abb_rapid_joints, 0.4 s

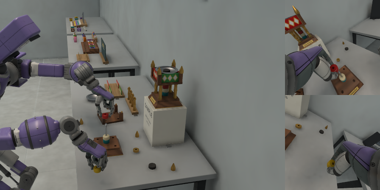R joints 105 53 -69 84 58 -64 36, 656 -301 68, 0 0 -100, 100 -5 0, 14, tips 15 26 124, 15 66 125, 7 45 63, -10 43 56. L joints 118 13 -70 81 51 -85 73, 637 -52 183, 2 -22 -98, -99 -10 0, 14, tips 16 -26 124, 15 -66 125, 7 -44 63, -10 -43 56. Torso joints 335. Base. Camera 929 -1288 833, -9 91 -40, 99 11 2
T_ROB_R: MoveAbsJ [104.6,52.7,-69.2,84.3,57.6,-63.9,36.1], vmax, fine, tool0;
T_ROB_R: g_MoveTo 14.3;
T_ROB_R: Set_thumb [15.4,26.2,124.2];
T_ROB_R: Set_index [14.8,66.4,125.3];
T_ROB_R: Set_middle [6.7,44.6,63.2];
T_ROB_R: Set_ring [-10.2,42.7,55.7];
T_ROB_L: MoveAbsJ [118.1,12.8,-69.7,81.5,50.9,-85.2,73.0], vmax, fine, tool0;
T_ROB_L: g_MoveTo 13.8;
T_ROB_L: Set_thumb [15.7,-26.4,124.1];
T_ROB_L: Set_index [14.9,-66.0,124.9];
T_ROB_L: Set_middle [6.6,-44.3,62.9];
T_ROB_L: Set_ring [-10.1,-42.6,55.8];
Set_torso [334.8];
Set_base [0.0,0.0,0.0];

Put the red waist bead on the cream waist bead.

T_ROB_R: MoveAbsJ [104.6,52.8,-69.2,84.3,57.6,-63.8,36.1], vmax, fine, tool0;
T_ROB_R: g_MoveTo 0.0;
T_ROB_R: Set_thumb [16.5,44.2,119.3];
T_ROB_R: Set_index [17.5,48.8,120.1];
T_ROB_R: Set_ring [-10.2,42.8,55.6];
T_ROB_L: MoveAbsJ [117.2,11.6,-70.3,80.1,49.6,-83.2,72.4], vmax, fine, tool0;
T_ROB_L: g_MoveTo 0.4;
T_ROB_L: Set_thumb [17.4,-45.9,118.2];
T_ROB_L: Set_index [18.2,-48.5,119.0];
T_ROB_L: Set_middle [6.6,-44.4,62.8];
T_ROB_L: Set_ring [-10.1,-42.6,55.7];
Set_base [0.0,0.1,0.0];
